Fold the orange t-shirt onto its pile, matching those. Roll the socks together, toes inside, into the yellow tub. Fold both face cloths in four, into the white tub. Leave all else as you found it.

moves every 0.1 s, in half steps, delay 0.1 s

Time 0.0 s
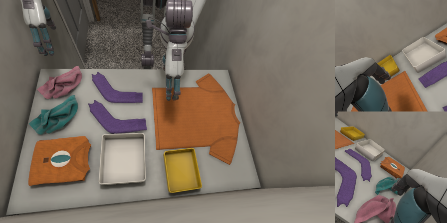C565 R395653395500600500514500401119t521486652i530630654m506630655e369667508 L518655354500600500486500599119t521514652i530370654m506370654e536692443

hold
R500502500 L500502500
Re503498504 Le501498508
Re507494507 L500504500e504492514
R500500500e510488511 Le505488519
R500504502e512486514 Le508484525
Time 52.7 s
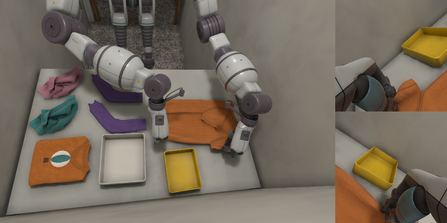C565 R514696309500600497506497400000t521548654i536559654m507562655e412642396 L591696297500600497512503599000t521455654i532437655m506437654e569651433

L500492502
hold
hold
hold
R500498502498500500500 L499494506498498500500
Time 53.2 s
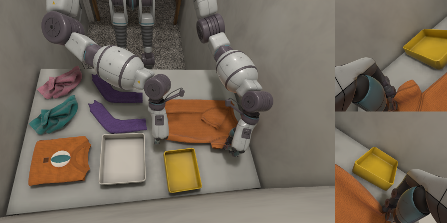C565 R514696309500600497506497400000t521548654i536559654m507562655e412642396 L591693298500600497510503599000t521454654i532437655m506437654e570651434

R499498504 L498486512498496500500
R499498506496500499500 L499482518498496500500
R499496506 L499480520498496502500
R499496506498498502500 L499480522498494502500
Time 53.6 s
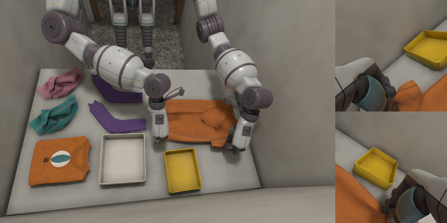C565 R514695309501600495506495400000t521548654i536559654m507562655e411642396 L591690300500600495508505600000t521454654i532437655m506437654e570653436

R499496506498498502500 L498478526496494501500
R499496508496498499500 L498478530496492499500
R498494512494498499500 L497476534496492499500e493528533
R498492514492498499500 L496474540494492499500
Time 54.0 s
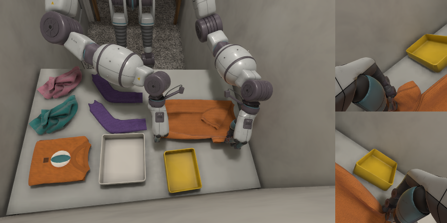C565 R514694310500600494507494400000t521548654i536559654m507562655e410643397 L591686304500600493505507600000t521454654i532437655m506437654e570657442

R500490516490498499500 L495474548490490501500
R499490518488498498500e479504507 L496476554488488500500
R499490520486498500500 L494478558488488500500
R497494520484498500500 L494486558486488500500
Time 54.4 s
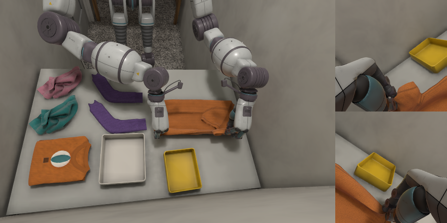C565 R514692313501599486509486401000t521548654i536559654m507562655e406644398 L590680314501599486497514599000t521454654i532437655m506437654e568665453

R497500524484498500500 L492498557484488498500
R499502524482500497500 L494514558482488497500
R499504524482500497500 L492520555482486497500
R497510522482500499500 L495530552482486497500t504469488
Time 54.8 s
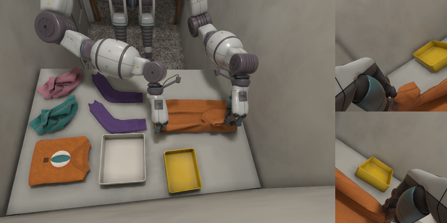C565 R513691317502597477509476403000t521548654i536558654m507562655e402647401 L589678325503597476489524597000t521454654i532437655m506437654e564673468

R497510518482500499500 L493534546482488497500
R498512512484500498500 L495536538484490496500
R501512508484500498500e492510511 L496536530486490496500
R501514508486500500500 L497534524486492496500e474516551
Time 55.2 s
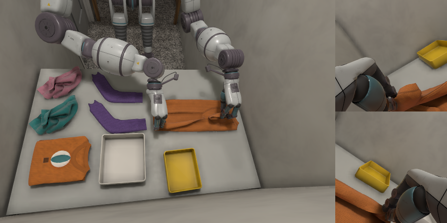C565 R513693320503593464509464407000t521548654i536558654m507562655e399651405 L588684334507593464481536591000t521454654i532437655m506437654e555680483

R499516508488500500500 L499534520488494496500e497508552
R499514504490500499500 L500532516490496497500e498506542
R501512504490500499500 L498528514490496499500e485506532
R499514504492500499500 L496530512492496499500e484506528
